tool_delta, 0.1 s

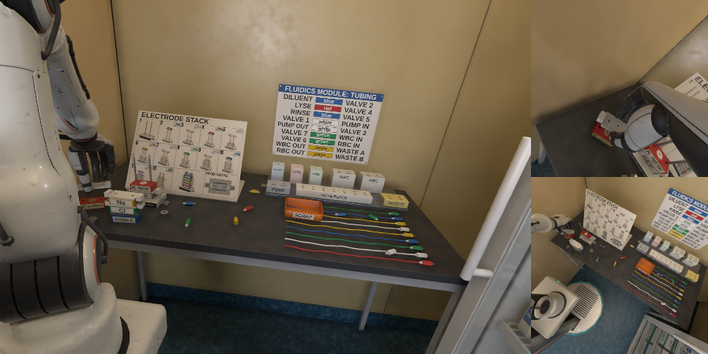R -518 415 810, -2 100 5, -39 -6 92, 35, tips 21 44 178, 31 100 181, 5 100 181, -18 115 173, -39 118 155. Base. Camera 500, 3 39 92, 100 -9 0

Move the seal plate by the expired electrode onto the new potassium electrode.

R488502451500500505485t500514496i500492499m501492498r500500500l500500500 B500500500
